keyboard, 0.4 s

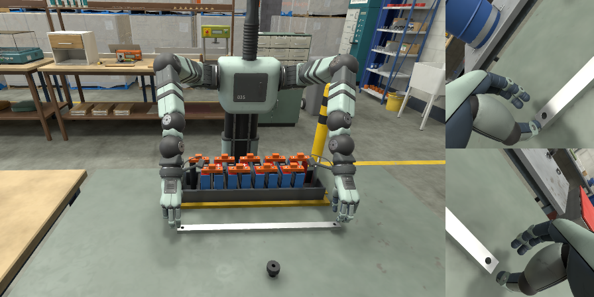R -122 518 544, 0 100 0, 5 0 -100, 35, tips 13 15 104, 20 63 106, 5 63 105, -8 34 55. L 349 517 570, 0 100 -1, -5 1 100, 28, tips 12 -19 104, 20 -59 106, 5 -59 105, -9 -33 55. Base. Camera 572, 1 47 88, 100 -2 0

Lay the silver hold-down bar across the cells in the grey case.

R> d10 f1 w4 L> a1 f11 s1 e1 z7 thumb 0 3 0 index 0 -4 -1 middle 0 -4 0
